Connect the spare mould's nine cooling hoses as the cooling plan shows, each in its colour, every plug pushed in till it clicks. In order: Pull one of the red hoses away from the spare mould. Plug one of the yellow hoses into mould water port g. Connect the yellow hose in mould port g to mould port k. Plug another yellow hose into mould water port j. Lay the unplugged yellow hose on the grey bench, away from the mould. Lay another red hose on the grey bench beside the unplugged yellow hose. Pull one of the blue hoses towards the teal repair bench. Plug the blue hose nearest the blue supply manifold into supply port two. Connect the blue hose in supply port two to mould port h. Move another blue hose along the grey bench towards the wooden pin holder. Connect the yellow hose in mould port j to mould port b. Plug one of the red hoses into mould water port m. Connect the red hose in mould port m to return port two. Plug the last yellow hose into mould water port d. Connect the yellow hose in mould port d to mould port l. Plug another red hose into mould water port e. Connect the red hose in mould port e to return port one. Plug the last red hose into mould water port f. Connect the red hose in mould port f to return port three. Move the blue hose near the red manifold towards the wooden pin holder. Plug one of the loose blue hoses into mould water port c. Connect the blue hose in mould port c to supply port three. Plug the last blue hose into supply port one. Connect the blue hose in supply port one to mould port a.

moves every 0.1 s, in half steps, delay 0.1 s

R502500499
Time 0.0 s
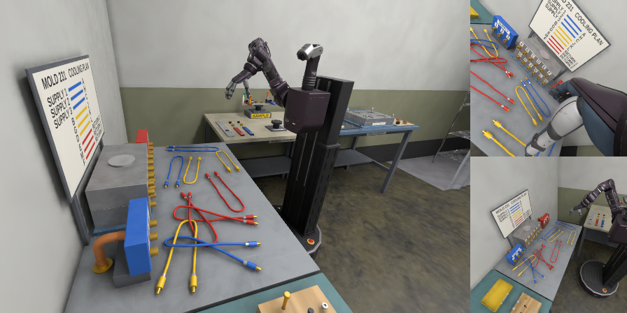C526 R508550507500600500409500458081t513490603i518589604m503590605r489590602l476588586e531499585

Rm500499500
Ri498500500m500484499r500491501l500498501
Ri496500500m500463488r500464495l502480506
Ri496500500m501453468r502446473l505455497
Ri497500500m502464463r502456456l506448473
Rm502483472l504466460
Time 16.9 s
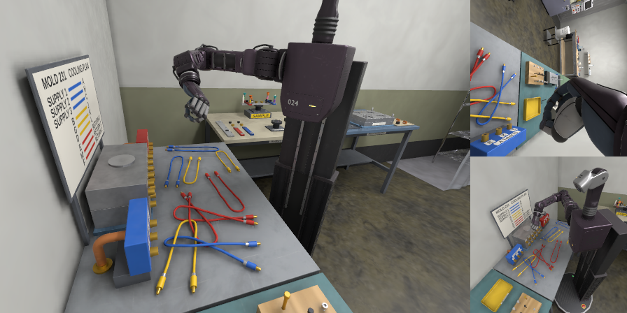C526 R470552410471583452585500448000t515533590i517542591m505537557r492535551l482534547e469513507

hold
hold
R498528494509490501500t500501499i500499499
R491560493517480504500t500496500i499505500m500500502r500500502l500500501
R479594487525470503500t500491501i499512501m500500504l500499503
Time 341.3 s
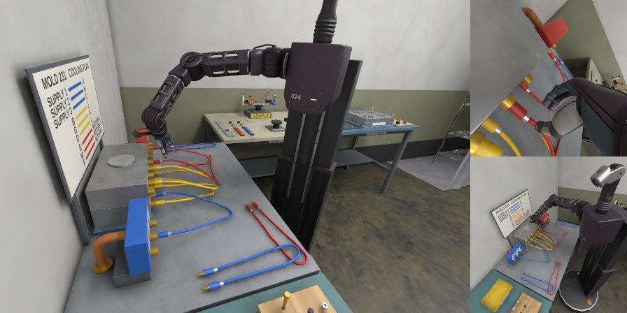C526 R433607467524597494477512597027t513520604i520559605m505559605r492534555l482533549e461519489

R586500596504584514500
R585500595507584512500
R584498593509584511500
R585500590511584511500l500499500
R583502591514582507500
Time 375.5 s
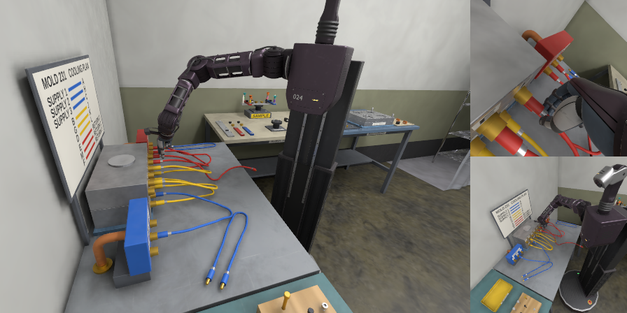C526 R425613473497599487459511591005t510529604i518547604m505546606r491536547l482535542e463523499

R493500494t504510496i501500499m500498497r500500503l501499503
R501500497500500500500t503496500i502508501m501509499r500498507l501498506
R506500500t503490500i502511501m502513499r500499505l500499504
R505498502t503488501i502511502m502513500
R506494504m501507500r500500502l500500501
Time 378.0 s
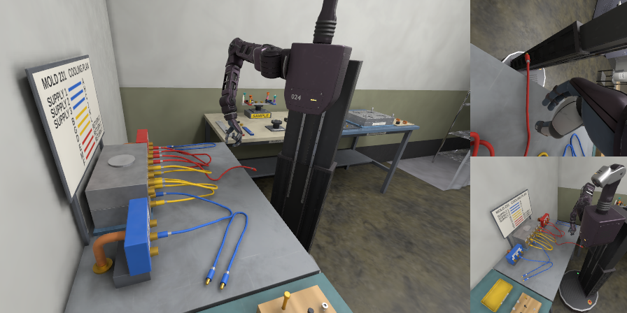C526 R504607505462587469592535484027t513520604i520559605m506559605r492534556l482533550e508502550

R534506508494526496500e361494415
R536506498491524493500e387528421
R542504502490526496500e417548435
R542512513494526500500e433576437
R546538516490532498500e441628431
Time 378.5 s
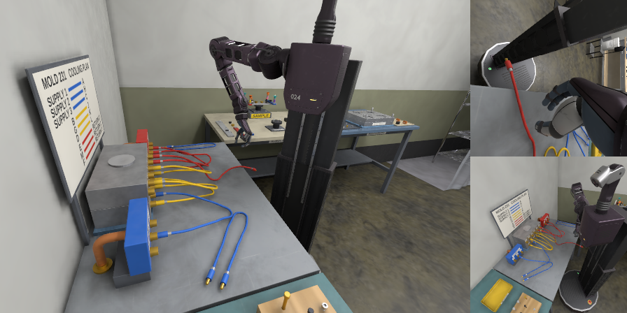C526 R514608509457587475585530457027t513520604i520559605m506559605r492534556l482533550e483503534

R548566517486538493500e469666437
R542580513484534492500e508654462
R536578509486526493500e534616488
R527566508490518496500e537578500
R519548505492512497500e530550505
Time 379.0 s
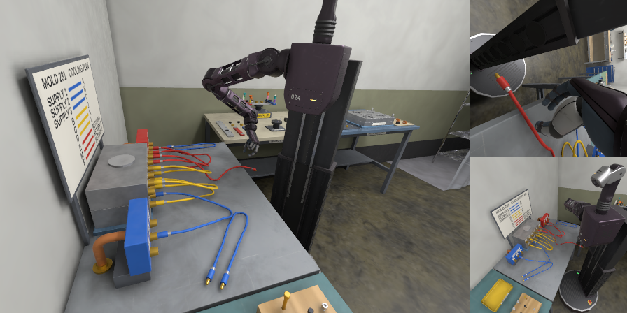C526 R525625514455586478570519431027t513520604i520559605m506559605r492534556l482533550e479539522

R509526501497508497500
hold
hold
R501498497
R504500498
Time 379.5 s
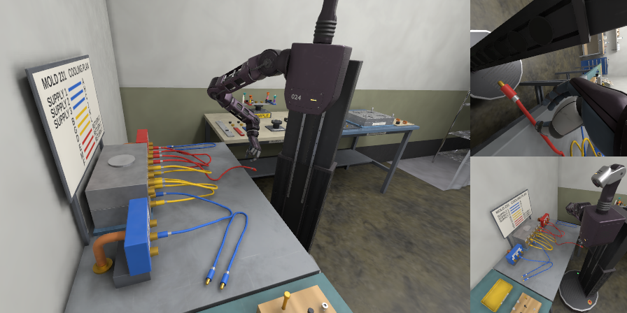C526 R528631515455586477566515426027t513520604i520559605m506559605r492534556l482533550e483546522

R508510503502500499500e507504506
R514522507503500497500e515510509
R520532511504500494500e519516509
R521538513506500493500e523522508
R515538511507502495500
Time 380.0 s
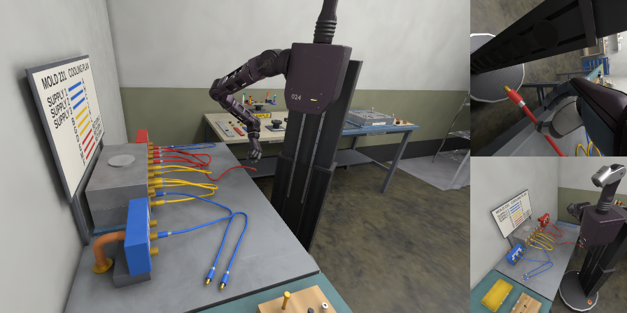C526 R530636516457588479566515427027t513520604i520559605m506559605r492534556l482533550e486548524

R509534505505502496500
R499528498504500498500
R493524494
R492518492
R495512493
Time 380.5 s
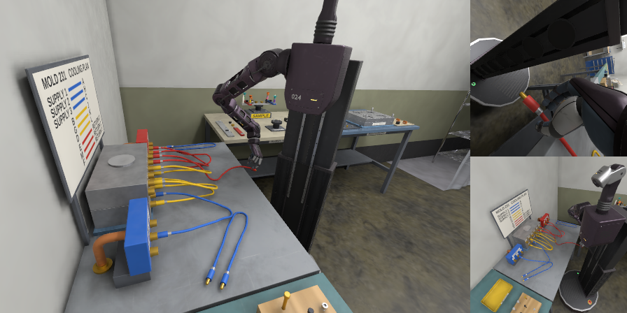C526 R532644518459590482566515427027t513520604i520559605m506559605r492534556l482533550e489553523

R497506497
R499502498
hold
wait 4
R500498496
hold
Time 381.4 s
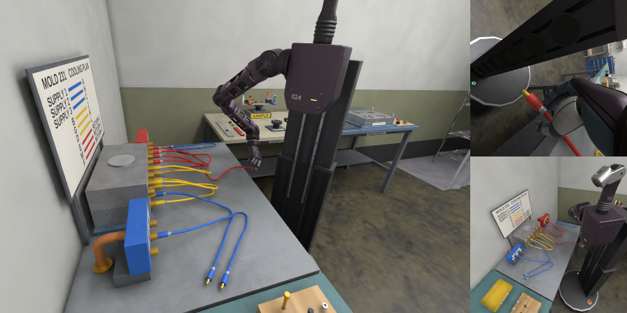C526 R531646518459590482566515427027t513520604i520559605m506559605r492534556l482533550e490554523

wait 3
Rt500505500i500495500m500495500
hold
Rt500505500i500495500m500495500
Rt500504500i500495500m500495500
Rt500504500i500495500m500495500
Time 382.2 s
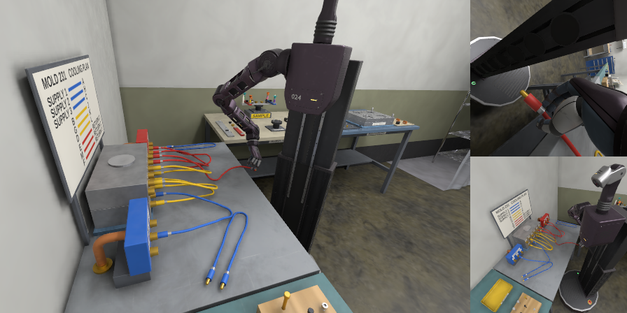C526 R531646517459590482566515427018t513524604i520554605m506554605r492534556l482533550e489554523

Rt500504500i500495500m500495500
Rt500504500i500495500m500495500
Rt500505500i500494500m500495500
Rt500504500i500499500m500495500
Rt500501499i499500499m500495500
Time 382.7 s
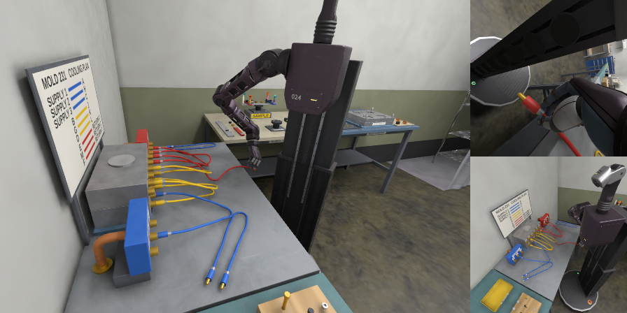C526 R531646517459590482566515427008t513528605i521549606m506547605r492534556l482533550e489554523

Rm500494500
Rm499493499
Rt500508498i500497499m499497498
Rt501517495i499493498m499495496r500500498l500500498
R497496499502500499500t501519495i499493498m499494496
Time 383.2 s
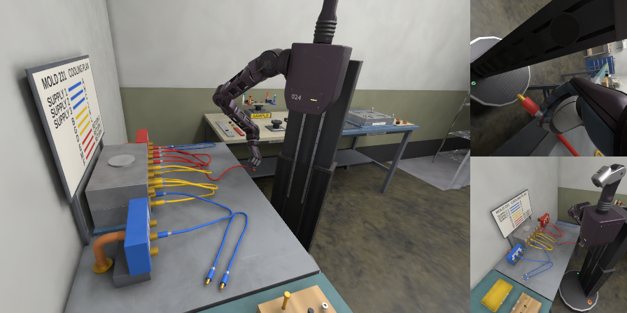C526 R531646517459590482566515427008t513525605i520548605m505542606r492534556l482533550e490554523

R493482503509498496500t501514496i499496499m499494497r500500497
R488466507520494492500t501510497i499497499m499495497l500500498
R481446512531490487500t501510497r500500498
R475430517536488483500r500500498l500500498
R466422523538486482500r500500498
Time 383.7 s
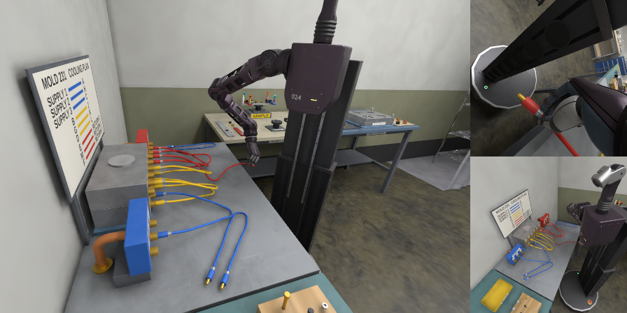C526 R529640520465593493570521432005t512528605i519547605m505544606r492534553l482533547e483544523

R461422527535482481500r500501499
R454424530528476480500t501511497m500494497
R451428533521474478500t501512497i500496499
R457446531515478483500t501513496i500495498m500493496
R465464525511482491500t501514495i499494498m499492496
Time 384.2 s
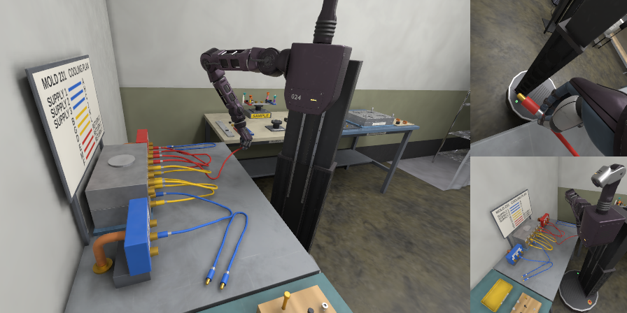C526 R518619529481597515585524453005t513529605i520547605m505544606r492534551l482533546e475512526

R472472520510484492500t501515495m499491496r500500499
R476474516507484491500t501517494i498493498m499491495
R476472516506484489500t502518494m499490495r500501499l500501499
R465466521509478490500t502519493i499492497
R449458528513468490500r500501499
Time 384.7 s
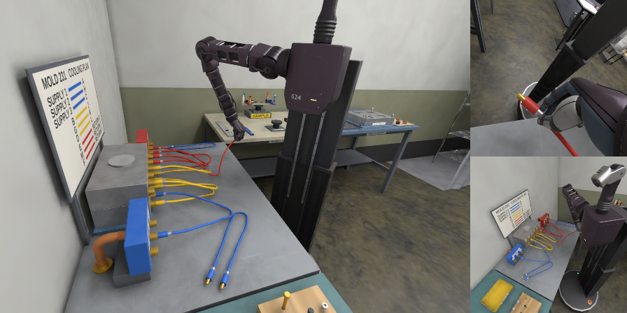C526 R510611535487597521593519469004t513529605i520546605m505544606r492535550l482534546e470503518

R437452531515456489500t501512496i499496498m500493496
R425454529513446490500t501511497i499497499m501494497r500500501l500499501
R416458528511438495500
R414466523506434500500r500499502e488492429
R415474520503432501500l501500501e493492447
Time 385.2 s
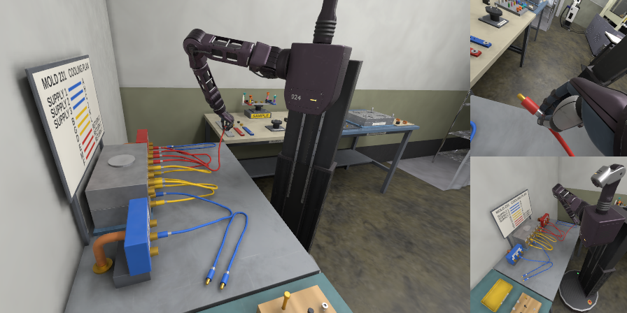C526 R491600543484595525598513513005t513528605i520546605m506544606r492535550l482534546e462499495

R416480518499430503500m499493497e498490468
R415486514499432503500e501488491
R412494508500432500500
R408502502499430498500i499496499
R408510497498430496500
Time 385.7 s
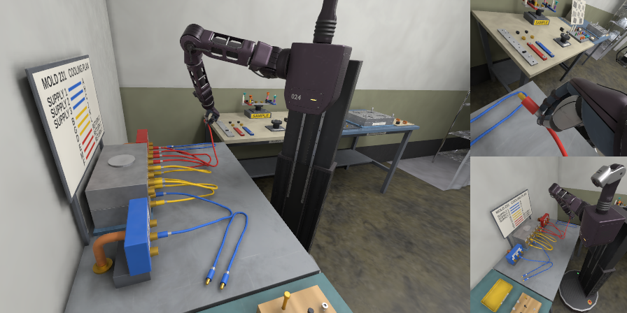C526 R467595547472595511571514569004t513528605i520546605m506543607r492534552l482534546e461496487

R407518491500432496500
R410526486503436497500e498524510
R414532480505440496500e499526518
R417534478505444496500e502524536
R421536477507446495500e506522550
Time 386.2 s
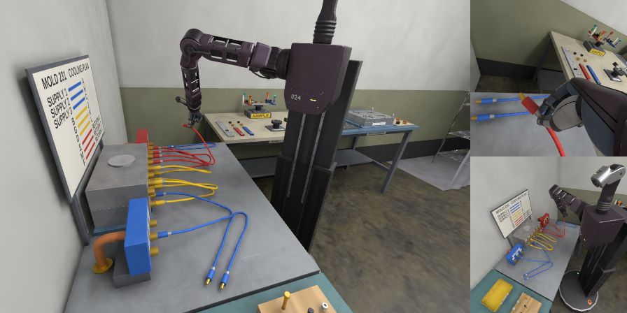C526 R443601544475597495520510597004t513528605i520546605m506543606r492534552l482534547e461501489

R425540477508448492500e509530563
R429544475509450490500e516540580
R441542479507458491500e523542586
R462534481505472491500
R476526484503480492500t500512497e555558616
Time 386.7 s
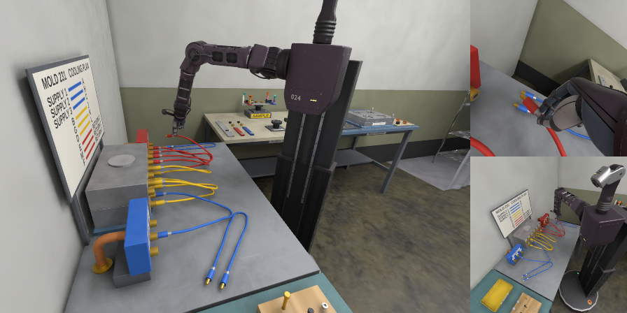C526 R423612538486599493476504597003t513529605i520545605m506543606r492534552l482534547e464509505

R476512495507484495500e579580632
R478514498507486495500i499497499e579604595
R478526490508484492500i499496499m499493497e551610535
R473538477507482491500
R470532476506486493500t500512496
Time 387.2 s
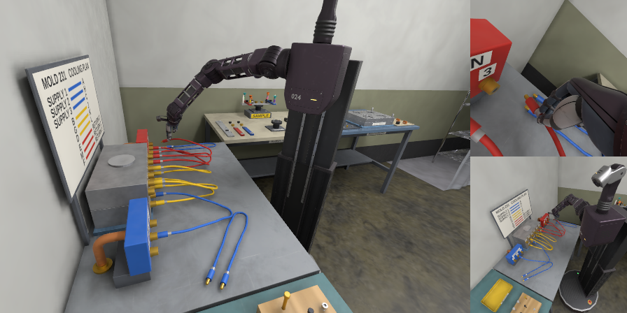C526 R417618537495600497461501592002t514530606i519544605m506543607r492534552l482534547e479529527

R474520480501492497500i500497499m499493496
R486510488t500509497i500497499m499495498
Rt500509496i499496498m499495497
Rt500510496m499496497r500500499
Rt500511496i499495498l500500499
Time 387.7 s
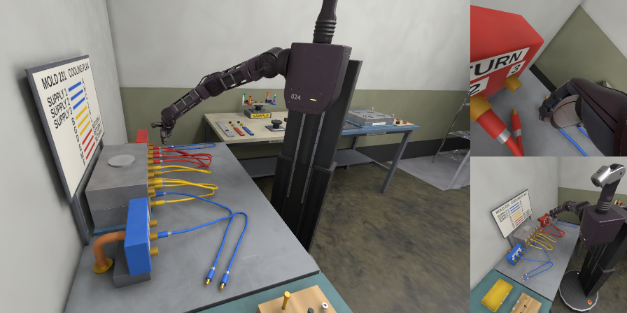C526 R411623533499600499455501589000t514535604i520543605m505539605r492534552l482534547e479541521

Rt500512495
R503500497498504501500t500510496i499496498m499498497
R505504496493510499500t500501499i500503500m500505500r500500501l500500501
R508508494487520499500t499489501i500512501m501515501r499500503l500499503
R512514493483528501500t499484501i501515501m500517501
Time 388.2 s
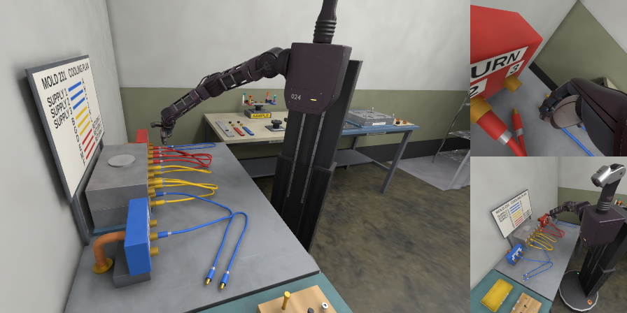C526 R412624533499600495459504591000t514536603i520545605m505543604r492534551l482533546e479542520

R514516492479532502500t499485501i500512500r500500503l500500503
R514516492479534502500
R514516492478536505500
R514516492478536505500r500499501
R514518492479536507500
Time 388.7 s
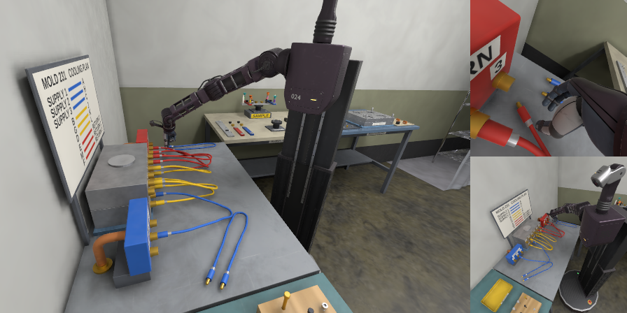C526 R414629530492597477488522597025t513521604i520558605m505558605r492534555l482533550e480546518

R513518490482534508500
R511520489485526506500
R505520487493516503500
R500520485498506501500
R498520484
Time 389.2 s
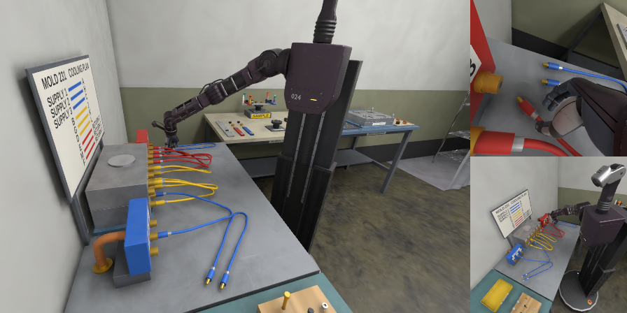C526 R416634528481593468509534594026t513520604i520558605m505558605r492533555l482533550e481550515

R498518486
R499514487
R500508489
R501502493
hold
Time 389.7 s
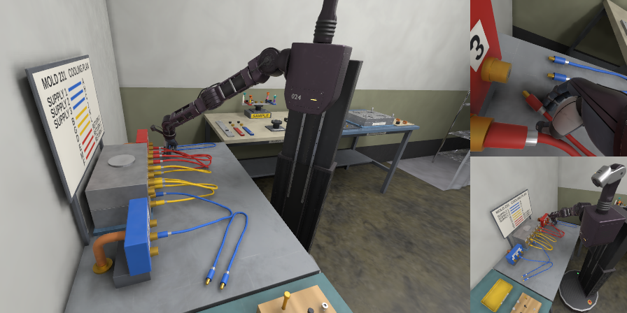C526 R414638525481593468509534593026t512520604i520558605m505558605r492533555l482533550e478554504

hold
Rt502500500
hold
R503502497
R504502498t501505500i500496500m500495500
hold
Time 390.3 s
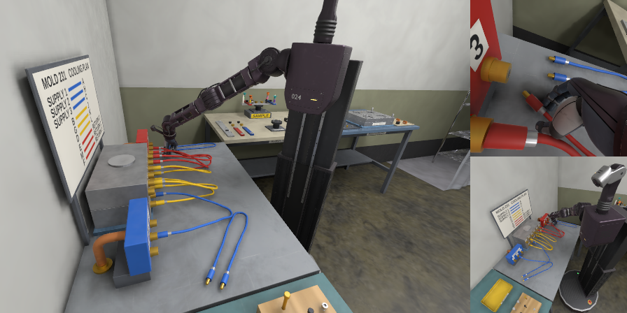C526 R414639526481593468509534593026t512520604i520558605m505558605r492533555l482533550e477554503

Ri500496500
Rt500504500i500496500m500496500
Ri500496500m500496500
Rt500503500i500496500m500496500
Rt500504500i500495500m500496500
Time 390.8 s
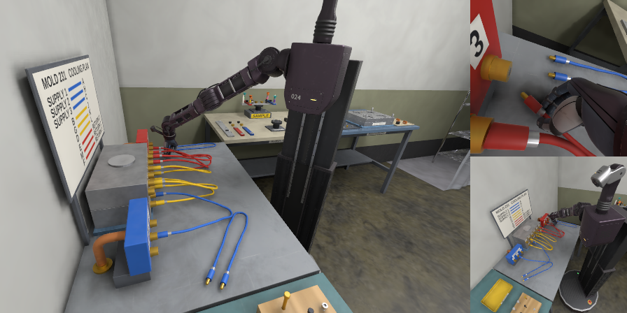C526 R414639525481593468509534594013t513526604i520553605m505551605r492533555l482533550e477554501

Ri500495500m500496500
Rt499504500i500495500m500496500
Rt499500500i500500499m500495500
Rm500495500
Ri500501500m500494500
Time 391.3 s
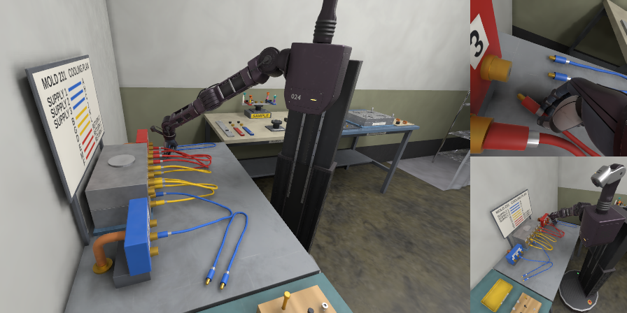C526 R414639525481593468509534594008t513527605i520549606m505546606r492533555l482533550e477554501

Rm500494499
Rt500506499m500498499
Rt501514496i499496498m500496497r500501499l500500499
Rt501517495i499494498m500494496r500500497l500500498
R502492504501496502500l501500498
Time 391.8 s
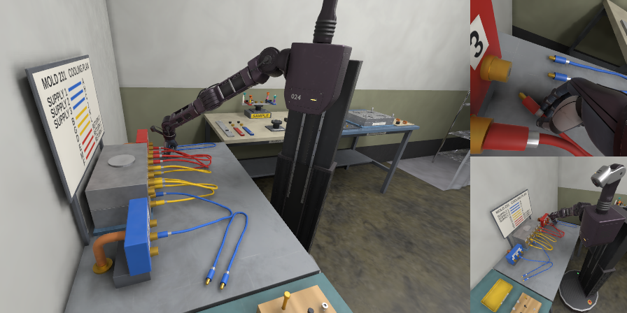C526 R414639525481593468509534594008t513526605i520549605m505543606r492534555l482533550e477554502

R501480513504488500500r500500498l501500498
R503466523509478501500r500500498l501501498
R503452529514464503500r500500498l500500498
R504446531518456506500t501517494i499496498m498492496r500500498l500500498e521448587
R506448524518452508500t501520493i499495497m498491495r500500498l500500498
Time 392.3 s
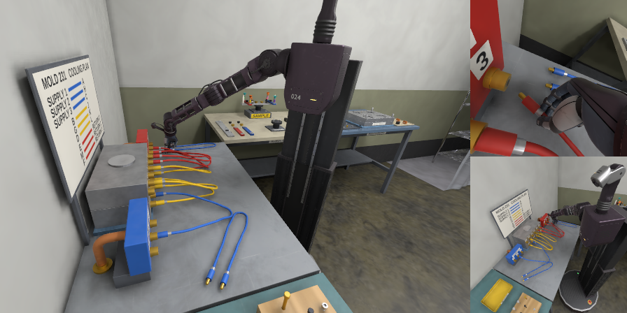C526 R414633530485595472494527596006t514527605i520547605m507543606r492534552l482534546e481549516

R504456514517454510500t501521493i499494498m498490495r500500498
R496466506515458511500r500500498l500500498
R488476498512468508500r500501498l500501498
R484490494506482504500
R488498492i498493497
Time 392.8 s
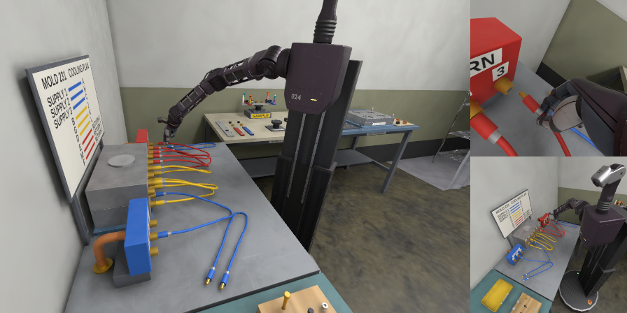C526 R413623534486597481456511589006t514527605i520547605m508544606r492534548l482534544e482535528

Rt501522492i498492497m497489494r499501499
R501498497t501523491m497488494
Rt501524491i498491497r500501499
Rt502525490i498491496m498487493r500501500
Rt503527489i499491496m502487493
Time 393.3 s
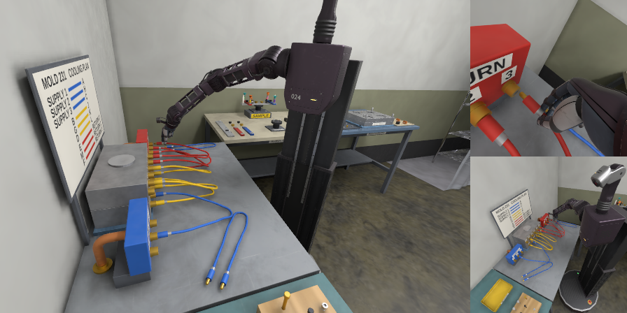C526 R411623533486597481454511588005t512527605i519547605m502543606r491535547l482535543e482536527

Rr500501500
R504496498
hold
hold
hold
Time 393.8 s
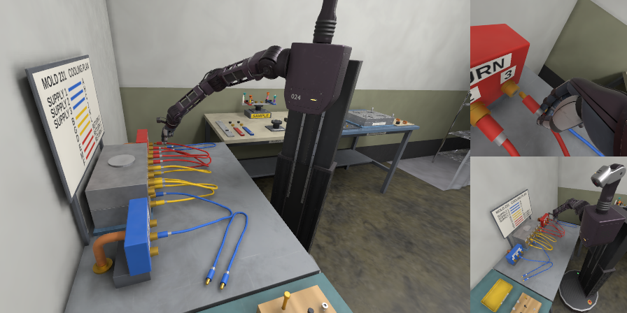C526 R411623534486597481454511588005t513527605i520547605m505543606r492536547l482535543e482536527

R502500495
R501502493
R501502493t502528488i498490496m498486492
R501500493
R500500494
R496498495
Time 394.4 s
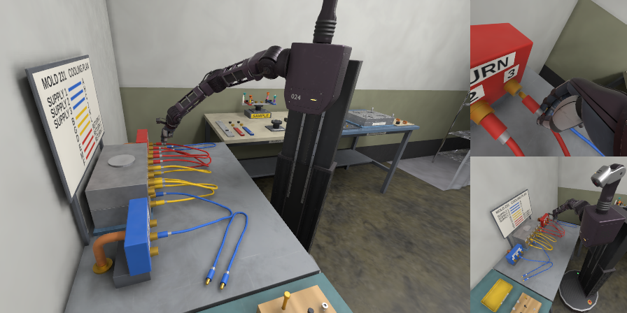C526 R411624532486597481454510588005t514527605i521546605m506543606r492536547l482535543e482537527

R494498496
R493498494
R496498495
hold
hold
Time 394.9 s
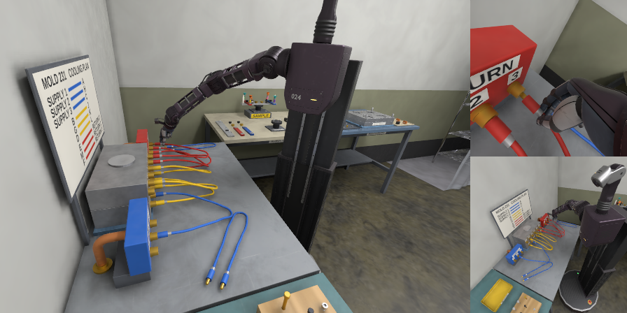C526 R409624532487597481454511588005t514527605i521546605m507543606r492536547l482535543e482539525

R488496498500490500500
R480494498500484500500
R474494494501486502500
R476496488
R473494483
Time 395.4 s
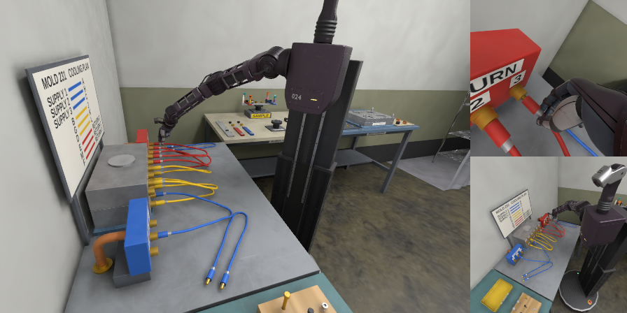C526 R407624533489597481448511584005t514527605i520546605m507543606r492536547l482535543e481540524

R471494482
R476498484
hold
hold
R487496490499500503500
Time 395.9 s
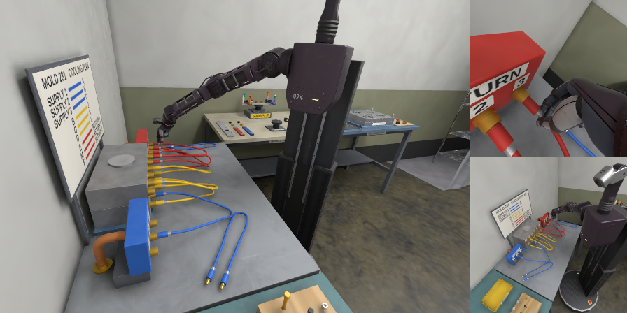C526 R406623532489598481447510584005t513526605i520545604m506542606r492536547l482535543e480543520

R495496493500500500500t501522492i499497498m498494495r500499501l500500501
R501498497t500506497i500506500m499507498r500498505l501499505
R506496500t499495499i501512501m499515499l500499504
Rt500492499i501513501m500516499r500499506l500498506
R505492502t500492499i500512501m500511500
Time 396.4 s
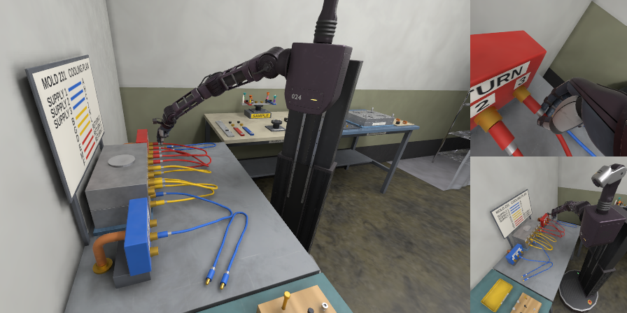C526 R406624532489598481447510584010t513526604i520550604m505548605r492534551l482534546e480541523

R508482503t500495500i499505500m500504500r500500503
R508470503t500499500i499500500
R508464503i500498500
R505466502
R504478500
